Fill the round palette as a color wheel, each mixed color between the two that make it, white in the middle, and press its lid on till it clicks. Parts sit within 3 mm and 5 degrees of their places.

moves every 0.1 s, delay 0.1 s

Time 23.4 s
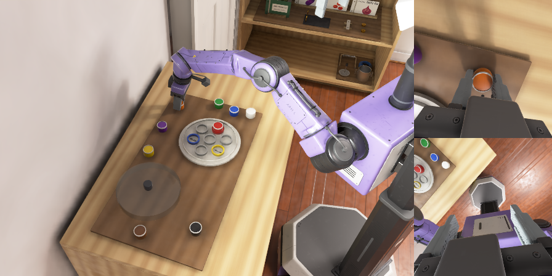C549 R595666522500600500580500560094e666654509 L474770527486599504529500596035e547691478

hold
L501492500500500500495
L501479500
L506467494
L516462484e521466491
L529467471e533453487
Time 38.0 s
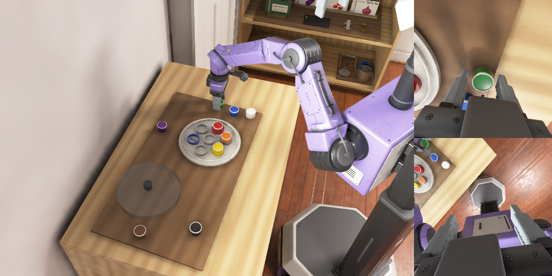C549 R595666522500600500580500560094e666654509 L513770528500600500529500596050e567675478

hold
hold
L500499500500500500481
hold
hold
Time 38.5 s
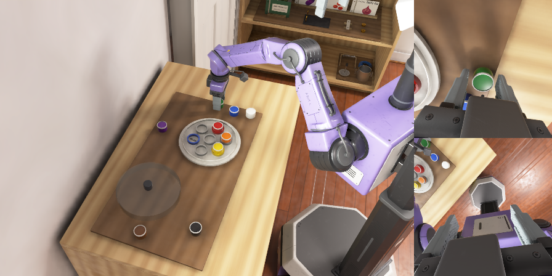C549 R595666522500600500580500560094e666654509 L513770528500600500529500596035e567675478

hold
L500493500
L500480500500500500495
L498468493
L495461480
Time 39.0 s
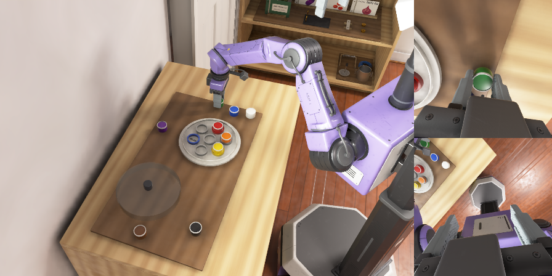C549 R595666522500600500580500560094e666654509 L513767528500600500529500596034e567674477

L490466462
L485477445
L482488433
L480495427
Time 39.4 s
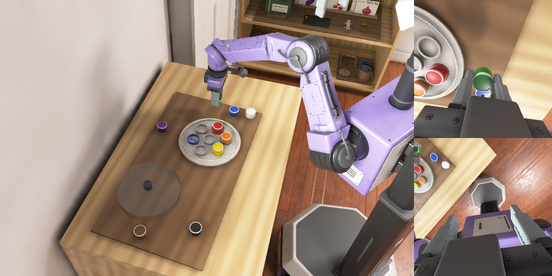C549 R595666522500600500580500560094e666654509 L509757517500600501529500596034e569667470

L480498425
L480499424
L480501424
L480502424
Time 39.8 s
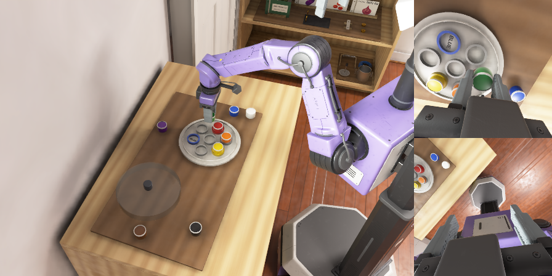C549 R595666522500600500580500560094e666654509 L503757495500600501529499596034e567661459

L481505431
L484508441
L489508458
L494506475
